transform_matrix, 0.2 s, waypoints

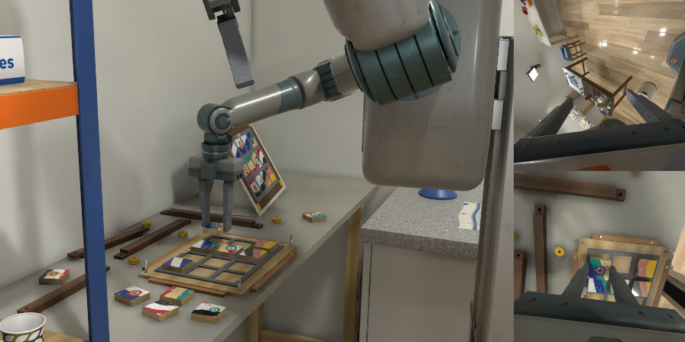R 521 -390 59, 0 0 -100, -98 19 0, 49. L 273 260 519, -41 65 -64, -1 -70 -71, 128. Base. Camera 35 999 539, 26 -94 -23, -96 -27 1
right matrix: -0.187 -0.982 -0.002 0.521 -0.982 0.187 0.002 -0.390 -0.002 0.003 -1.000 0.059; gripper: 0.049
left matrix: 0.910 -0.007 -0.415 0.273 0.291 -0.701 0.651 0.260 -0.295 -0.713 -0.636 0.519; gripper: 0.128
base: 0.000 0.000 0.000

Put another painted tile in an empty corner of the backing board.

right matrix: -0.158 -0.987 -0.001 0.519 -0.987 0.158 -0.004 -0.397 0.004 0.001 -1.000 0.046; gripper: 0.039
left matrix: 0.911 -0.009 -0.411 0.273 0.286 -0.704 0.650 0.261 -0.296 -0.710 -0.639 0.519
base: 0.000 -0.001 0.000
